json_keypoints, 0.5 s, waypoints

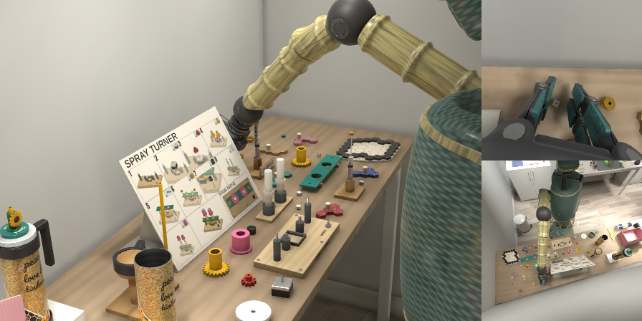R 991 31 49, 55 12 -82, 21 -98 0, 32. Base. Camera -673 1050 926, 76 -50 -41, -56 -83 -3
{"arm": {"points": [924.8, 16.9, 148.3, 985.6, 56.8, 49.3, 996.6, 5.8, 49.2]}, "base": [0.0, 0.0, 0.000]}

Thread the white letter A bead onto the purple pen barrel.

{"arm": {"points": [926.9, 20.7, 126.1, 989.1, 56.2, 27.2, 997.8, 11.8, 27.1]}}
